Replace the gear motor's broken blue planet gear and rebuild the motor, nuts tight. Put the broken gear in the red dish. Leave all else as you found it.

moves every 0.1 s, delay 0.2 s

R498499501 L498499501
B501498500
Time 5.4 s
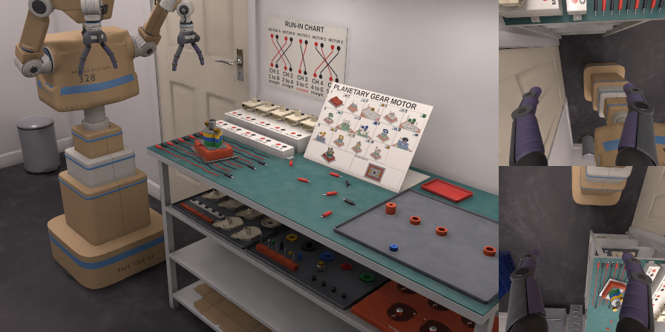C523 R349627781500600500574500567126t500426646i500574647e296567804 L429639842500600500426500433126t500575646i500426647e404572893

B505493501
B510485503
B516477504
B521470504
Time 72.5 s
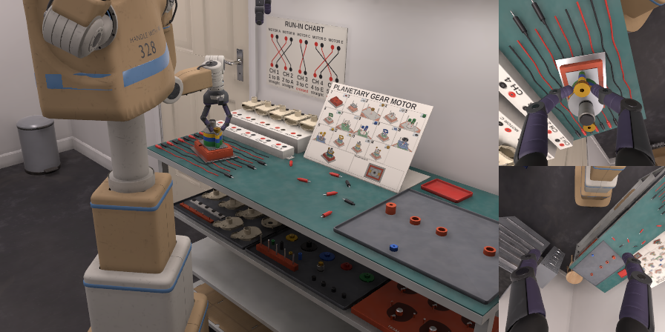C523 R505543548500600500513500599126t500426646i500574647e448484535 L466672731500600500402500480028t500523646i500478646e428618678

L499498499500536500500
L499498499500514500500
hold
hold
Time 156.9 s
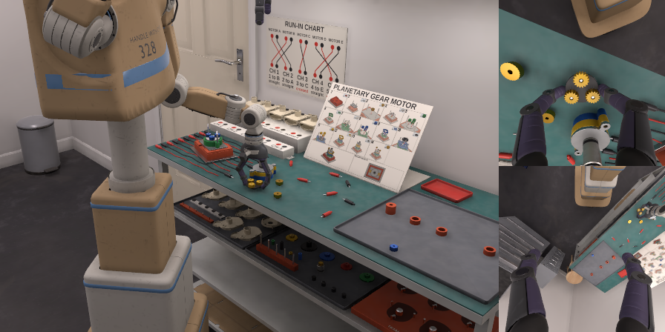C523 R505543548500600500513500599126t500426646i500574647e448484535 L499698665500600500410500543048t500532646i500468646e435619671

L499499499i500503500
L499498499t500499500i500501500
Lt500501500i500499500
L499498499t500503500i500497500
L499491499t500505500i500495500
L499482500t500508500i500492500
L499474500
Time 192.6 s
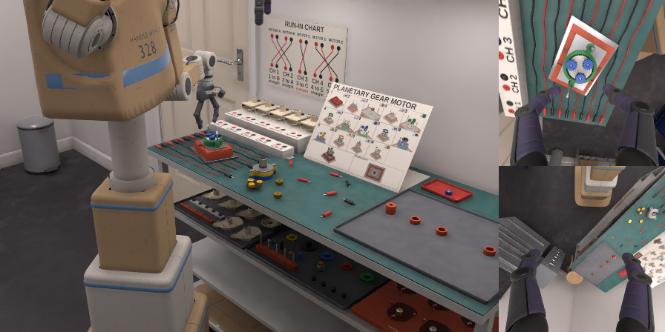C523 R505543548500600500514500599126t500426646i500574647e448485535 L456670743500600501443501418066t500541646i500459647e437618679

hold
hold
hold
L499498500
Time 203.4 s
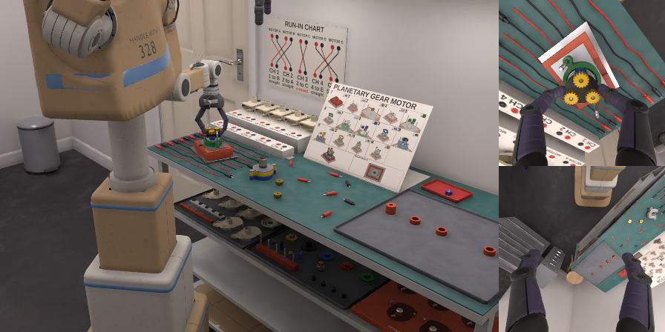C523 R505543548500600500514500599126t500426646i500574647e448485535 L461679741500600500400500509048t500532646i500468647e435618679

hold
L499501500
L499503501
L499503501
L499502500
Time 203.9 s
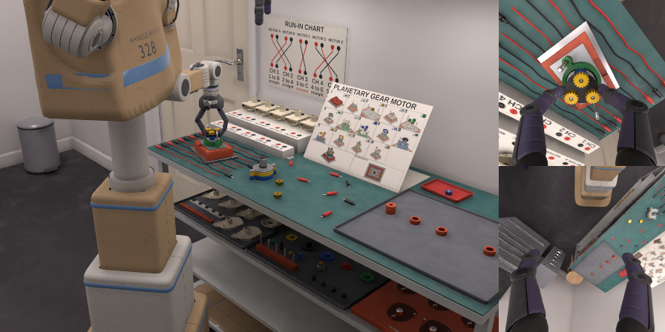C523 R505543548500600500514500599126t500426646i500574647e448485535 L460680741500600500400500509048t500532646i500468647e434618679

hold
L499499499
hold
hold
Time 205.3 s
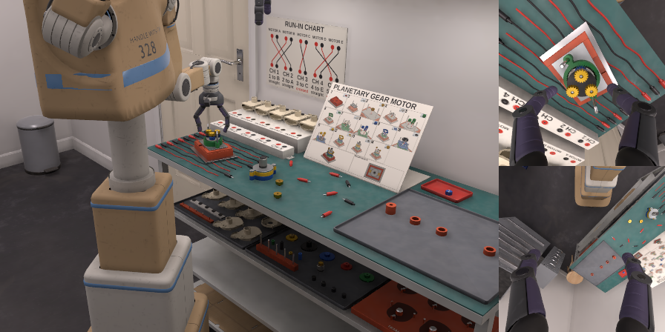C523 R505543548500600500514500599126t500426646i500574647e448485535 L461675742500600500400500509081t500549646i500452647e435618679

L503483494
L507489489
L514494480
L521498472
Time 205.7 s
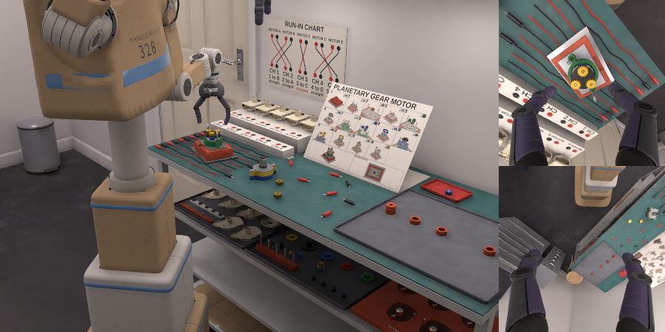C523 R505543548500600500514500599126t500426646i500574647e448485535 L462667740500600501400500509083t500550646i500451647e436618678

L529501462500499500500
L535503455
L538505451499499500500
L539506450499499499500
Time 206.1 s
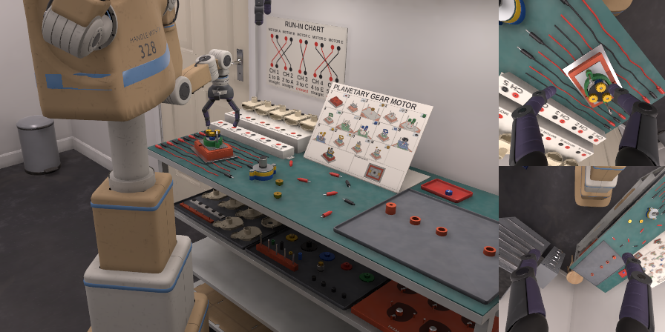C523 R505543548500600500514500599126t500426646i500574647e448485535 L472667728500600501400500508083t500550646i500451647e435619672

L538508451499499499500
L537511452499498499500
L538513452
L537512454500499499500
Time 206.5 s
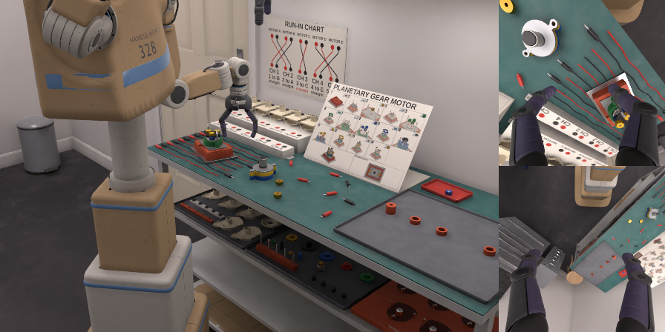C523 R505543548500600500514500599126t500426646i500574647e448485535 L488671707499600500400499507083t500550646i500451647e434619667

L533511458
L526509465
L519507475499499499500
L512505485
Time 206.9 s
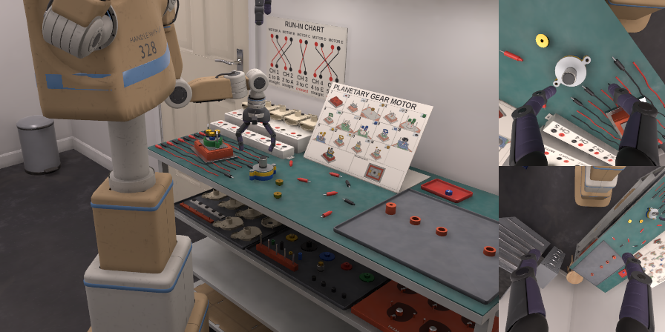C523 R505543548500600500514500599126t500426646i500574647e448485535 L503676689499600501400499505083t500550646i500451647e437619668

L505502493
L500500498
hold
hold
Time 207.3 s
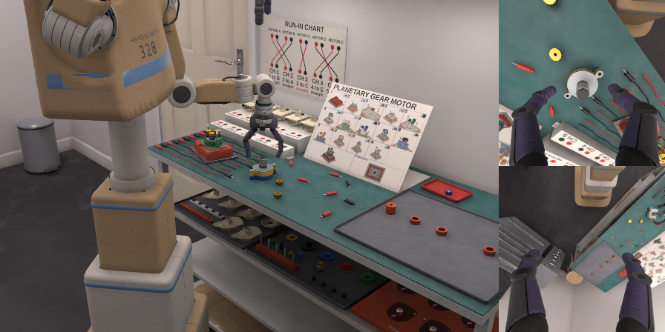C523 R505543548500600500514500599126t500426646i500574647e448484535 L507678683499600500400499505083t500550646i500451647e441618668

L499499499
hold
hold
hold
L499499504
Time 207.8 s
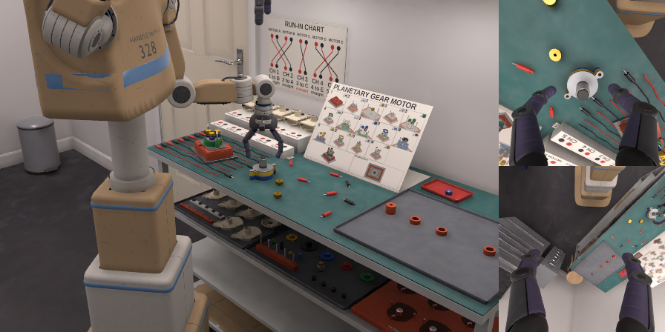C523 R505543548500600500514500599126t500426646i500574647e448484535 L507679683500600500400500505083t500550646i500451647e441618668

L499500509500501499500
L499501512
L498503511
L499510507
L499517502
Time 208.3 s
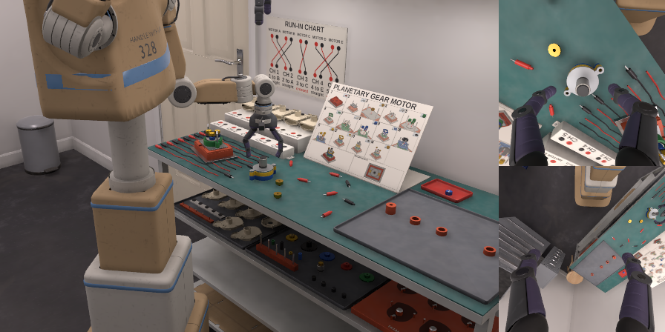C523 R505543548500600500514500599126t500426646i500574647e448484535 L507679686500600500400500505083t500550646i500451647e441618668

L499521499
L499522499
L499523500
L499522500
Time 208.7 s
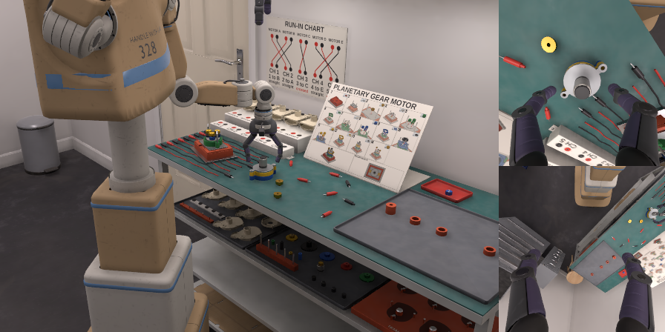C523 R505543548500600500514500599126t500426646i500574647e448484535 L507686688500600500400500506083t500550646i500451647e442618670

L499518499
L498513499
L499506499
L499502499
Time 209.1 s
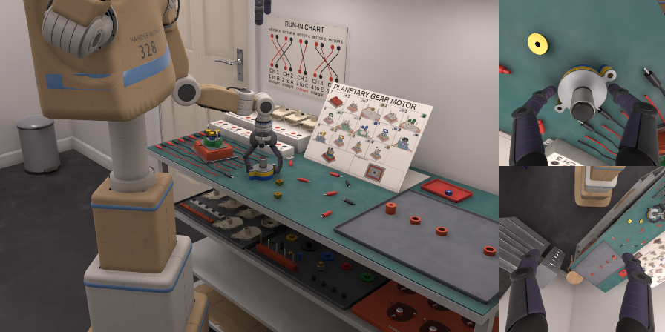C523 R505543548500600500514500599126t500426646i500574647e448484535 L507696688500600500400500505083t500550646i500451647e444617671

hold
hold
hold
Lt500487500i500511500
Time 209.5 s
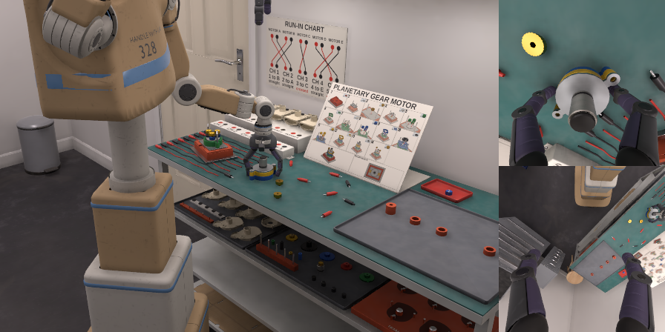C523 R505543548500600500514500599126t500426646i500574647e448484535 L507698688500600500400500506083t500550646i500451647e445617671

hold
Li500511500
L498499499t500502500i500504500
Lt500487498i500526496
L498499499500500501500t500472493i500546486
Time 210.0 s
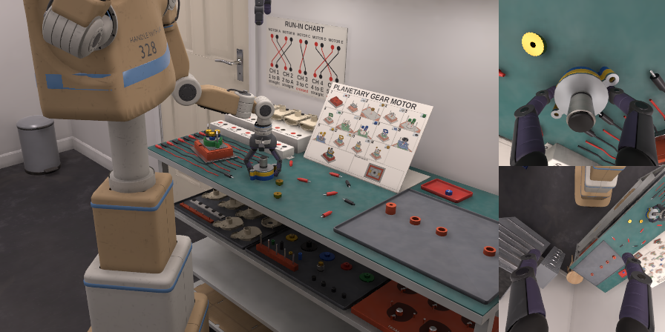C523 R505543548500600500514500599126t500426646i500574647e448484535 L507698688501600500400501506068t500542647i500457647e445617671

Lt500464489i500553478
L498498500i500552479
L498494500t500460486i500557474
L499489499
L500483499
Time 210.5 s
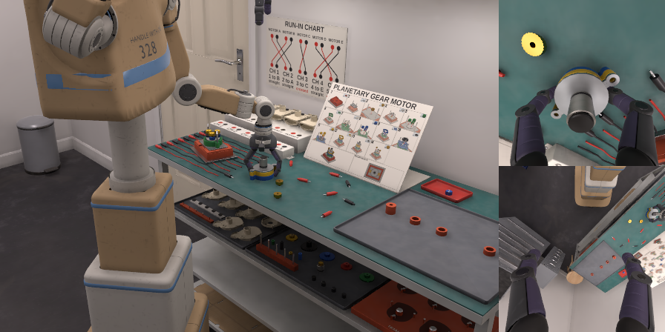C523 R505543548500600500514500599126t500426646i500574647e448484535 L507698688500600500400500506064t500540646i500459647e445617671

L499480499
L499477499
L499476499
L497479503500499500500
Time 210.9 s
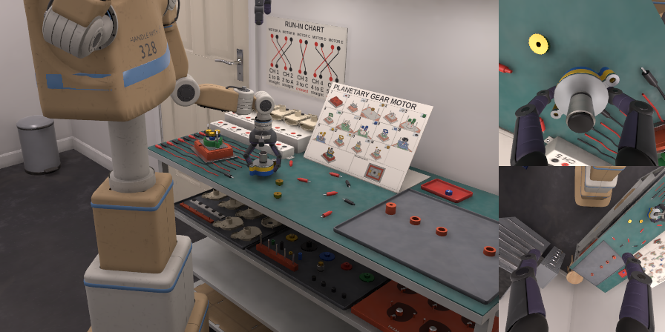C523 R505543548500600500514500599126t500426646i500574647e448484535 L507693688500600500400500505064t500539646i500459647e443618670

L492483507500497500500
L485483515500492500500
L478481522500486500500
L471479530500478500500
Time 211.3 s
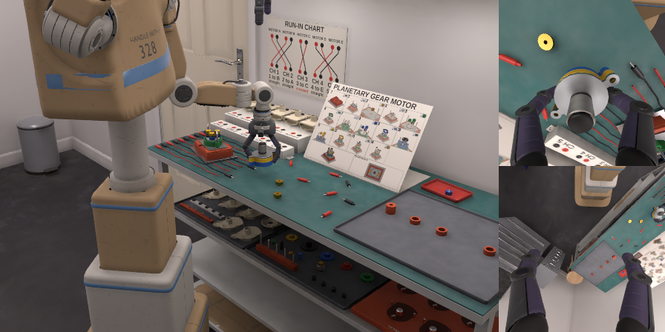C523 R505543548500600500514500599126t500426646i500574647e448484535 L506685690500600500400500504064t500539646i500459647e441618669

L466476537500470500500
L464475540501463500500
L461475542501458501500
L460479543500457501500
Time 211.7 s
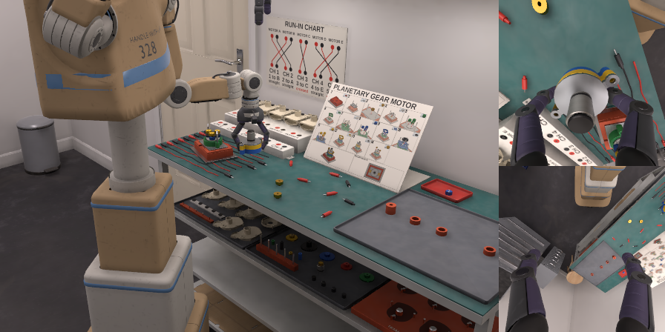C523 R504543548500600500514500599126t500426646i500574647e448484535 L495677702501600499403501474064t500539646i500459647e435619668

L460484544500458501500
L459489545501459501500
L460492544501462500500
L464495539501470500500
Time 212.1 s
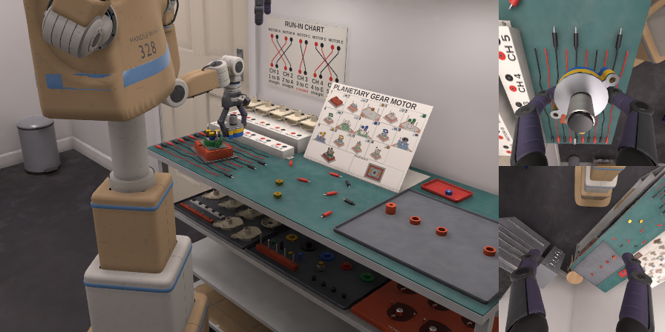C523 R505543548500600500514500599126t500426646i500574647e448485535 L479670720500600499435500424064t500539646i500459647e432619672

L471497532501479501500
L478497524501486501500
L486497514501492500500
L493497507
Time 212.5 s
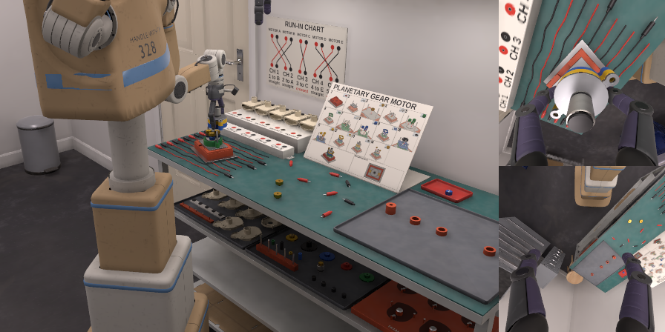C523 R505543548500600500514500599126t500426646i500574647e448485535 L464668737500600499474500403064t500539646i500459647e432618679

L497498502500499501500
L498498500
hold
L499497500501500500500
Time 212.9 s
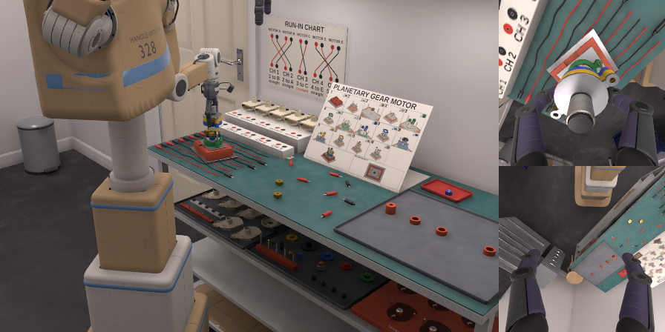C523 R505543548500600500514500599126t500426646i500574647e448485535 L461668741500600500482500402064t500539646i500459647e432617681

hold
hold
hold
hold
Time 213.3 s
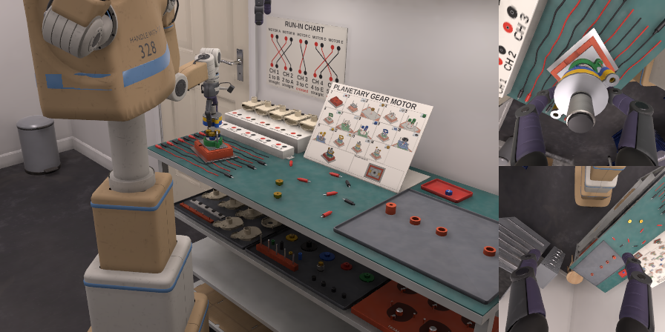C523 R505543548500600500514500599126t500426646i500574647e448485535 L461668742500600500482500402064t500539646i500459647e431617682

L498500498500499499500
L498502497500498499500
L499504497
L499505498
L499506499
L499506499
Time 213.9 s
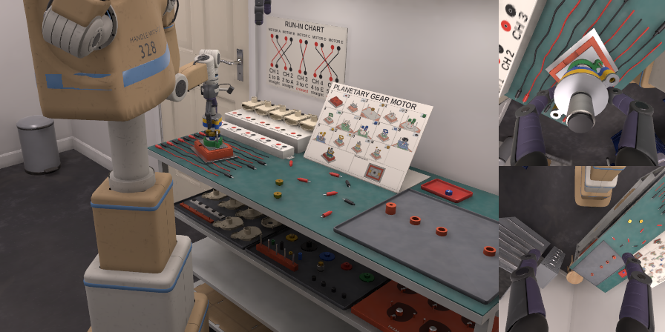C523 R505543548500600500514500599126t500426646i500574647e448485535 L460670741500600500484500401064t500539646i500459647e432618680

L499504499
L499501499
L499499499
L498499499
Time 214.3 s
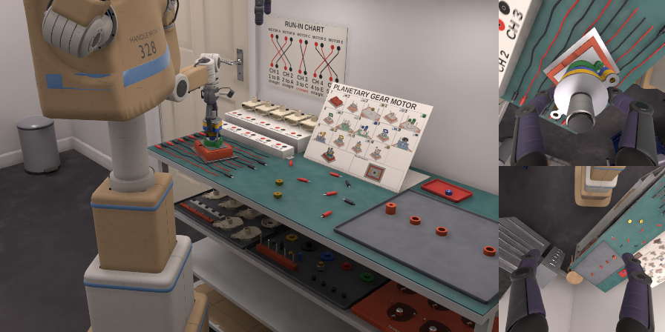C523 R505543548500600500514500599126t500426646i500574647e448485535 L461673741500600500484500401064t500539646i500459647e432618680

hold
hold
hold
L499503499
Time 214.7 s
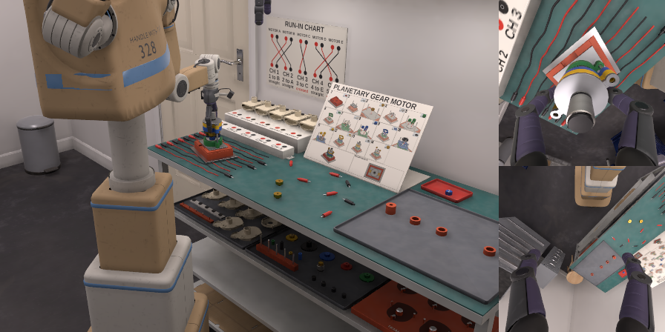C523 R505543548500600500514500599126t500426646i500574647e448485535 L460673741500600500484500401064t500539646i500459647e432618680

L499509499
L499511499
L499511499
L499511499
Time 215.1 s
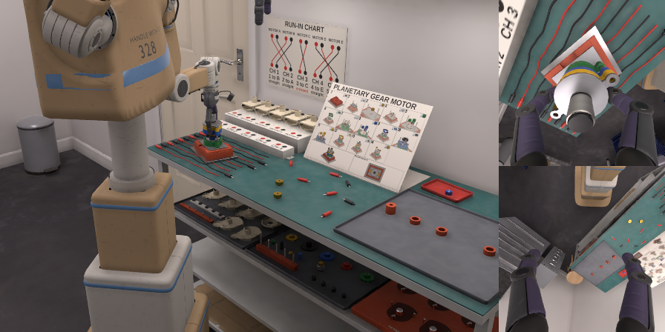C523 R505543548500600500514500599126t500426646i500574647e448485535 L460676741500600500484500401064t500539646i500459647e433618679

L499510499
L499508500
L499506500
hold
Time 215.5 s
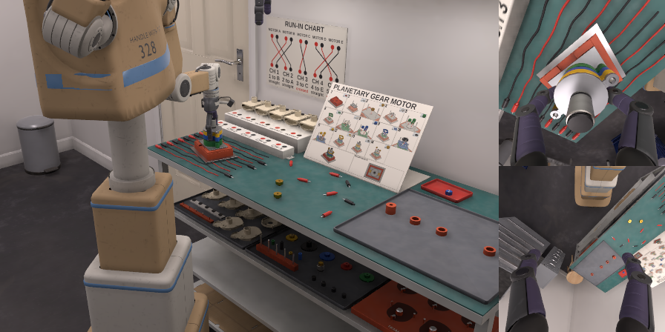C523 R505543548500600500514500599126t500426646i500574647e448485535 L460682741500600500484500401064t500539646i500459647e435618679

L499500499
hold
hold
Lt500479496i500532493
L499499498t500499500i500500501
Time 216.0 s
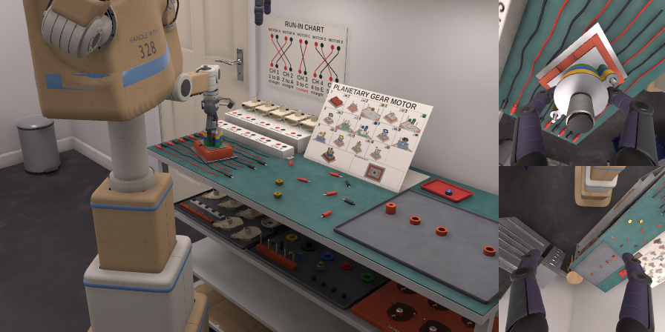C523 R505543548500600500514500599126t500426646i500574647e448485535 L461683741500600500484500401064t500539646i500459646e435618679

Lt500502500i500498500
L499498499t500504500i500497500
L499493499t500510500i500492500
L499486498t500510500i500492500
L499479498t500505500i500496500
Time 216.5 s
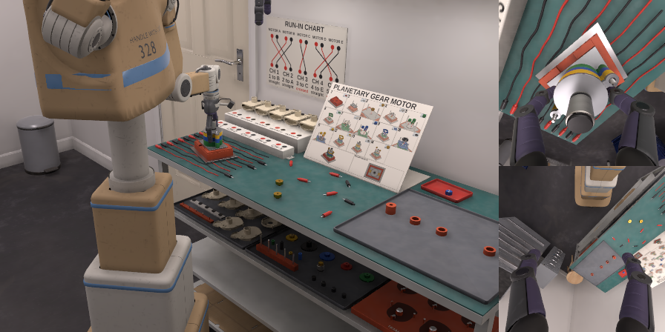C523 R505543548500600500514500599126t500426646i500574647e448485535 L461683741500600500484500401070t500542646i500456647e435618679

L499474499
L498468500
L499464500499500500500
L499467499
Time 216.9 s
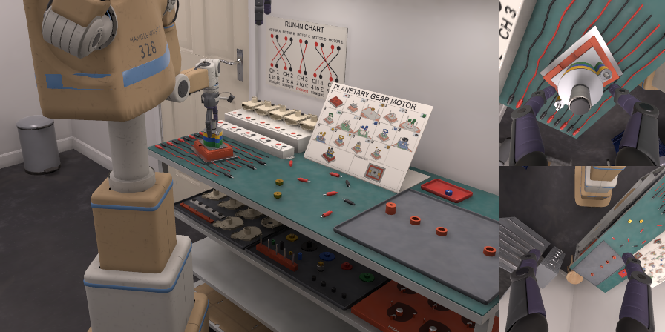C523 R505543548500600500514500599126t500426646i500574647e448485535 L461676741500600501484501401085t500551646i500450647e433618679

L499474498
L502482495
L507488490
L514495482500501500500
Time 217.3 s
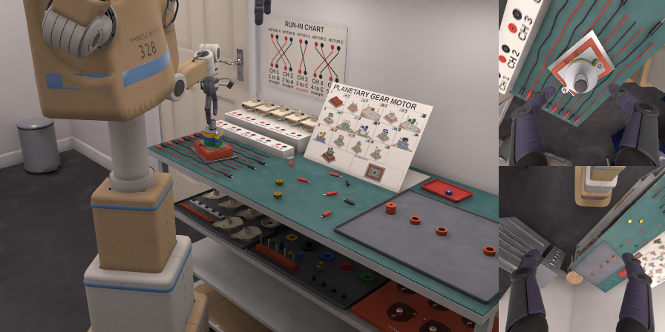C523 R505543548500600500514500599126t500426646i500574647e448485535 L461663740500600500484500401084t500551646i500450647e430617682

L521499474500502500500
L528504466500503500500
L533508460499504499500
L536512457499505499500
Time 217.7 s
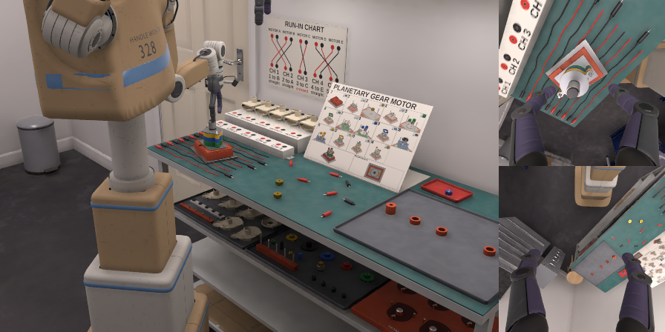C523 R505543548500600500514500599126t500426646i500574647e448485535 L467661734500600500482500402084t500551646i500450647e429618680

L537515455500505499500
L536517455500506499500
L536518456499506499500
L536518457499506499500
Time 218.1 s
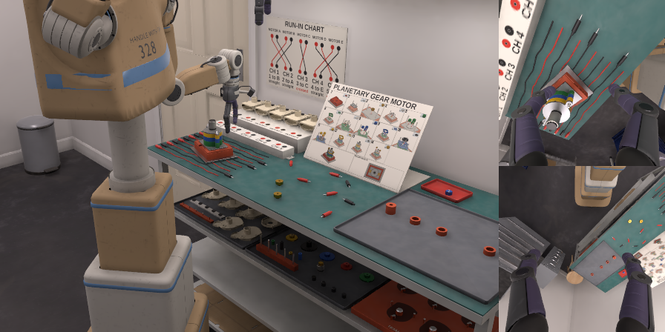C523 R505543548500600500514500599126t500426646i500574647e448485535 L481666716500600500476500403084t500551646i500450647e430619675

L538519456500506499500
L536518457500506499500
L536519456499506499500
L536518456499506499500
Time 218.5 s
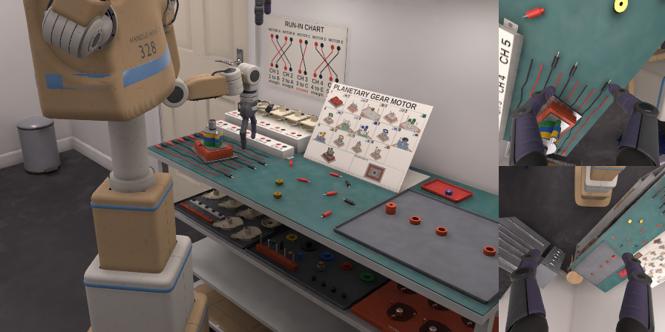C523 R505543548500600500514500599126t500426646i500574647e448485535 L497674698499600500468500405084t500551646i500450647e435619672

L535517457500505499500
L531515463500504499500
L525513470
L517509479499502498500
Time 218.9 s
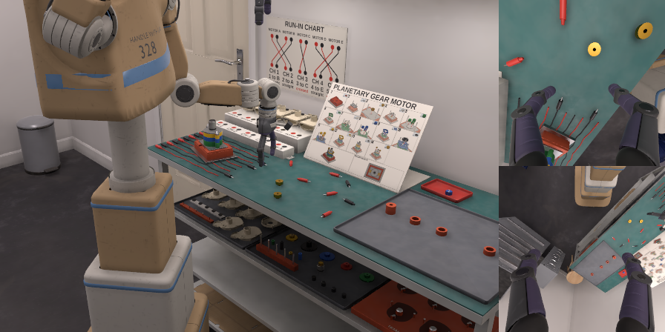C523 R505543548500600500514500599126t500426646i500574647e448484535 L512682680499600500460500408084t500551646i500450647e446617668

L509506487
L504503494
hold
L499499500
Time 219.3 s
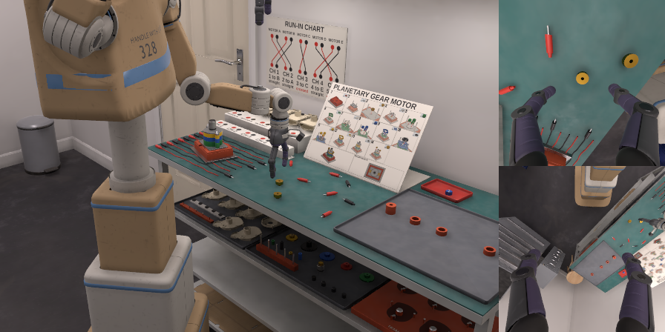C523 R505543548500600500514500599126t500426646i500574647e447484535 L520687671500600500457500409084t500551646i500450647e454615664

hold
L499499499
hold
hold
hold
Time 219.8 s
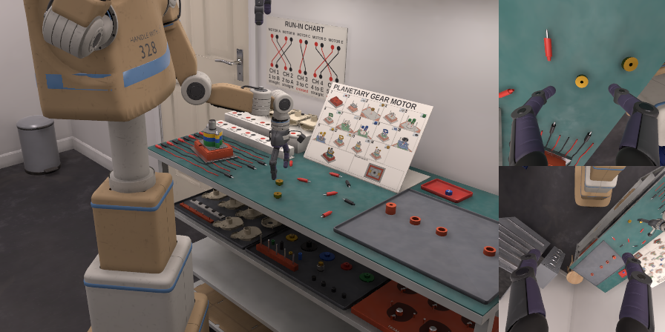C523 R505543548500600500514500599126t500426646i500574647e447484535 L521688670501600499457500410084t500551646i500450647e454615663

L497501500501500501500t500486500i500511499
L496503500
L497505500t500489500i500512500
L498507500t500489500i500512500
L499508500t500489500i500512500
